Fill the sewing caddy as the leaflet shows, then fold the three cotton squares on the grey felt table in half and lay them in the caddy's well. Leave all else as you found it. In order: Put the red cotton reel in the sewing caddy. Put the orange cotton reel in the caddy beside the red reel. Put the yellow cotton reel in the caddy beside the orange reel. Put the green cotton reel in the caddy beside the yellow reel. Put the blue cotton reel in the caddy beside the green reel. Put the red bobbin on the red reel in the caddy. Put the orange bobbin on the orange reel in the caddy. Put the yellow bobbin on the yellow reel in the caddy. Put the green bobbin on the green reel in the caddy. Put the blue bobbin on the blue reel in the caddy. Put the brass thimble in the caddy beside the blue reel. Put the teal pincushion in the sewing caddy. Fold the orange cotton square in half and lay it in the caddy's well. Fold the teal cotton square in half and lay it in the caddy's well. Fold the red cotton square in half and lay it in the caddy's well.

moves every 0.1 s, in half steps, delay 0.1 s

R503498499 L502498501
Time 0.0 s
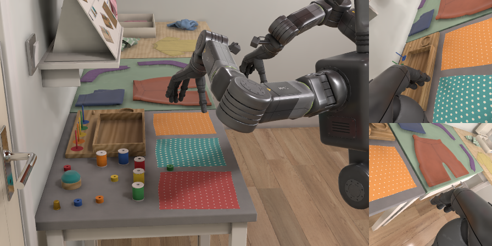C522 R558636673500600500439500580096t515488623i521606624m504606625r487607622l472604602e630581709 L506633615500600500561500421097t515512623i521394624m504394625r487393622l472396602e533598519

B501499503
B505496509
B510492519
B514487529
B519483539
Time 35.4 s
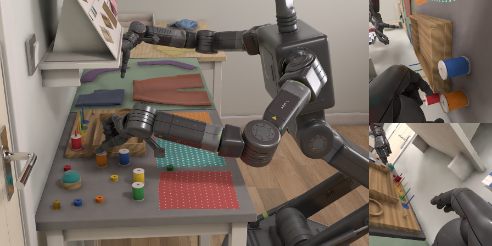C522 R437642732477582447468443425096t515488623i521606624m504606625r487607622l472604602e526630796 L443659597421560514483499402026t515481624i515425625m506456574r490460566l479461560e549640561

L500506500
L502514501
L503524499
L503528499e499506502
L502526501503502499500
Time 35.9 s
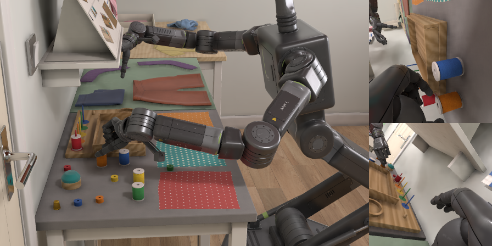C522 R437642732477582447468443425096t515488623i521606624m504606625r487607622l472604602e526630796 L442662597421560513483499402026t515481624i515425625m506456574r490460566l479461560e549641561

L502514501
L502506501500500500500
hold
hold
Lt500497500i500502500
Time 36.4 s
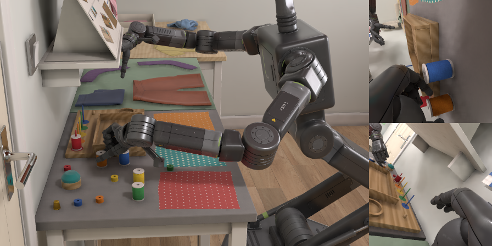C522 R437642732477582447468443425096t515488623i521606624m504606625r487607622l472604602e526630796 L442666597421560514482500402026t515481624i515425625m506456574r490460566l479461560e549642561

Lt500492500i500507500
Lt500488500i500510500
Lt500490500i500510500
Lt500499500i500501500
Lt501496498i501505498m500500498r500500498l500500498
Lt501491497i501510497m500500497r500500497
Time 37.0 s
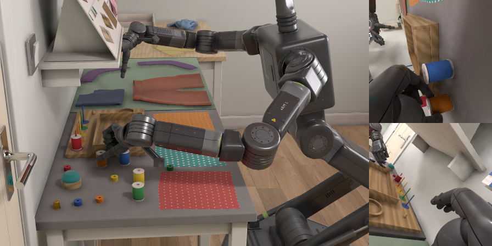C522 R437642732477582447468443425096t515488623i521606624m504606625r487607622l472604602e526630796 L442666597422560514482500402015t515473625i515431626m506456574r490460566l479461560e549642561

Li501509498m500500497r500500497l501500497
L502498501t500490498i501510498m500500497r500500497
Lm500500497r500500497l501499497
Lm500500497r500500497
Lm500500497r500500497l500500498
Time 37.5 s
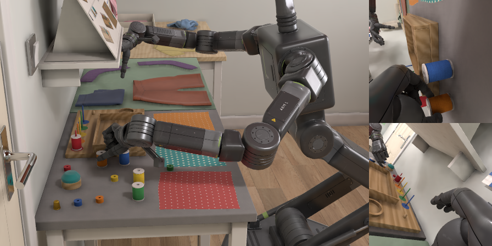C522 R437642732477582447468443425096t515488623i521606624m504606625r487607622l472604602e526630796 L442666597421560514482500402014t515472624i515432625m506456569r490460561l479460555e549642561

Lm500500497r500499497l500500498
hold
L502486501m500500497r500499498l500499498
L502466501
L499440508500494500500
L495420524500486500500m500499499r499499499l500499499
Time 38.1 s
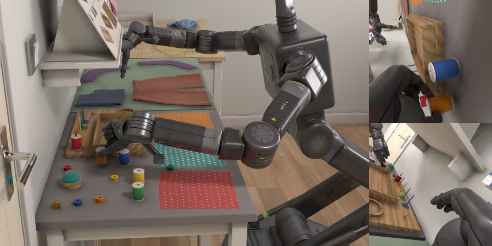C522 R437642732478582447468443425096t515488623i521606624m504606625r487607622l472604602e526630796 L442662597421560514483500402014t515472624i515432625m507456564r490459557l479460552e549641561

L491424546500478500500
L485444565500472500500
L478466584500470500500e472478511
L471476596501470503500
L465482600501470503500
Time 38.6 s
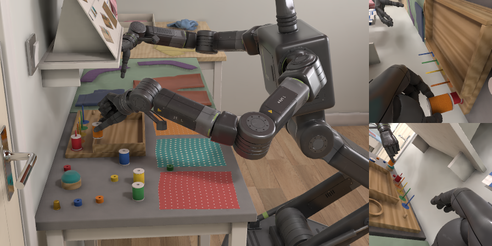C522 R437642732478582447468443425096t515488623i521606624m504606625r487607622l472604602e526630796 L438648611421561496505500400014t515472624i515432625m506455563r490458556l478459551e546635561

L460486596502470501500
L453490576500474500500
L448494550500484500500
L448498529500492500500
L454500512
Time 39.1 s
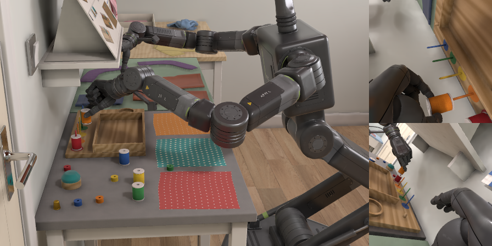C522 R437642732478582447468443425096t515488623i521606624m504606625r487607622l472604602e526630796 L426645630423561480525500403014t515472624i515432625m506455563r490458556l478459551e531632574

L466498504
L485498500
hold
hold
hold
hold
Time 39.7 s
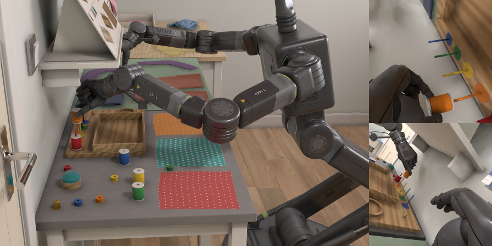C522 R437642732477582447468443425096t515488623i521606624m504606625r487607622l472604602e526630796 L420646632423560480525500403014t515472624i515432625m506455563r490458556l478459551e526632579

hold
L501500496
L501502496
L501506496
L503508499
L503510499
L503510499
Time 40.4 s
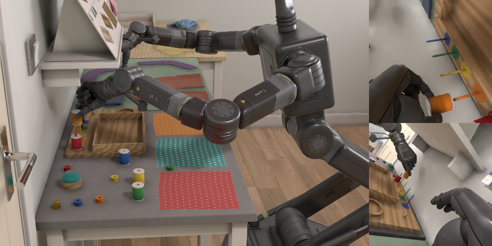C522 R437642732478582447468443425096t515488623i521606624m504606625r487607622l472604602e526630796 L420647631423560480525500403014t515472624i515432625m506455563r490458556l478459551e526633579

L503512499
L503514499
L503520499
L503526499
L503532499
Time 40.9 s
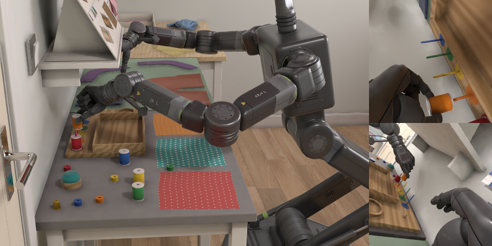C522 R437642732477582447468443425096t515488623i521606624m504606625r487607622l472604602e526630796 L420651631423560480525500403014t515472624i515432625m506455563r490458556l478459551e527635579

L503530499
L503530499
L503528499
L503522499
L502514501
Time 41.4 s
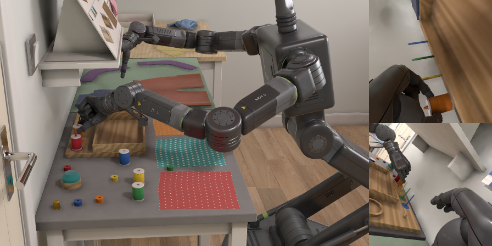C522 R437642732478582447468443425096t515488623i521606624m504606625r487607622l472604602e526630796 L420660631423561480526500403014t515472624i515432625m506455563r490458556l478459551e528639580

hold
L503500499
hold
hold
hold
